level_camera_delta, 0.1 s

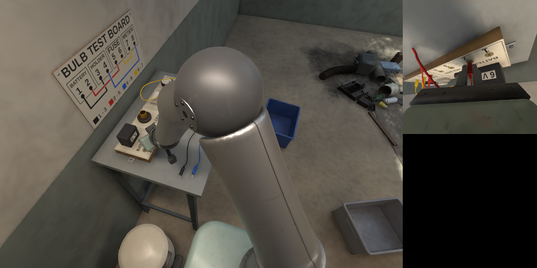R -197 627 433, -44 75 50, -75 0 -66, 11. Camera 1505, 0 81 58, 100 0 0

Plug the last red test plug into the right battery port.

R500510500499500499489
